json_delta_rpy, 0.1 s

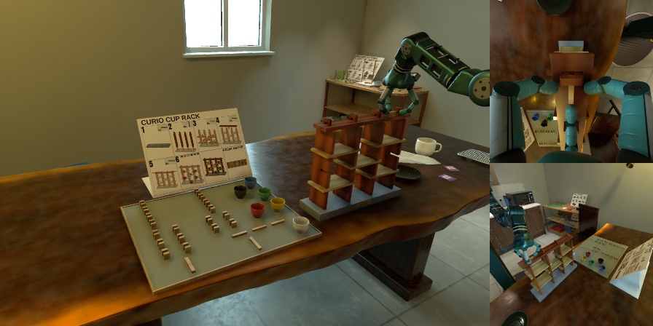R 146 -637 317, 0 1 -100, 32 95 1, 45, tips 0 -31 137, 27 15 137, -26 15 136. Base. Camera 991 284 605, -29 -87 -39, -95 31 2

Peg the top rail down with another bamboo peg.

{"arm": {"position": {"x": -2.5, "y": -0.5, "z": 0.9}}}
